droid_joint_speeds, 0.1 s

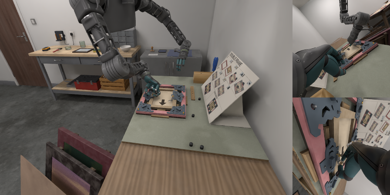R joints 33 15 -108 99 -14 -114 48, 278 -89 893, 21 -82 -53, 89 39 -24, 9, tips 17 30 107, 18 62 107, 6 45 63, -10 43 55. L joints 17 73 -60 100 -35 44 67, 347 261 957, 5 -40 -92, -12 91 -40, 18, tips 15 -30 125, 23 -63 125, 7 -63 125, -10 -40 66. Torso joints 550. Base. Camera 646 -840 1392, -41 75 -52, 89 45 -5

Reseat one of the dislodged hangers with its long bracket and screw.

[-0.02, -0.05, 0.00, -0.08, 0.00, 0.03, 0.01, 1.00, 0.000, 0.000, 0.000, 0.000, 0.000, 0.000, 0.000, 0.000, 0.000, 0.000, 0.000, 0.000, 0.00, 0.01, 0.00, 0.00, 0.00, 0.00, 0.00, 0.82, 0.000, 0.000, 0.000, 0.000, 0.000, 0.000, 0.000, 0.000, 0.000, 0.000, 0.000, 0.000, 0.000, 0.000, 0.000, 0.00]
